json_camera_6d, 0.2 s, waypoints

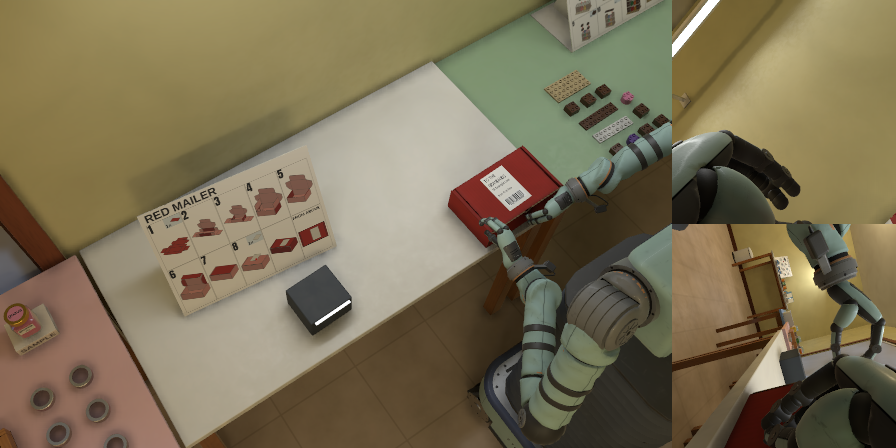R 498 -14 1798, -57 31 76, -64 41 -65, 0, tips 12 39 103, 19 45 106, 3 41 105. L 359 9 1675, -47 -39 79, 30 77 56, 20, tips 12 -23 104, 18 -56 105, 4 -55 105. Base. Camera 2404, -1 -49 -87
{"right": {"position": [0.498, -0.014, 1.798], "rotation": [0.511, 0.859, 0.033, -0.644, 0.407, -0.648], "gripper": 0.000, "thumb": [0.012, 0.039, 0.103], "index": [0.019, 0.045, 0.106], "middle": [0.003, 0.041, 0.105]}, "left": {"position": [0.359, 0.009, 1.675], "rotation": [0.829, -0.502, 0.248, 0.302, 0.774, 0.557], "gripper": 0.020, "thumb": [0.012, -0.023, 0.104], "index": [0.018, -0.056, 0.105], "middle": [0.004, -0.055, 0.105]}, "base": [0.000, 0.000, 0.000]}

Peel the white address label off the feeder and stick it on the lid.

{"right": {"position": [0.525, -0.035, 1.758], "rotation": [0.513, 0.858, 0.033, -0.642, 0.408, -0.649], "gripper": 0.000, "thumb": [0.012, 0.039, 0.103], "index": [0.018, 0.044, 0.105], "middle": [0.003, 0.040, 0.105]}, "left": {"position": [0.351, 0.010, 1.667], "rotation": [0.826, -0.507, 0.248, 0.306, 0.772, 0.558], "gripper": 0.025, "thumb": [0.012, -0.019, 0.104], "index": [0.018, -0.060, 0.105], "middle": [0.004, -0.059, 0.105]}, "base": [0.000, 0.000, 0.001]}
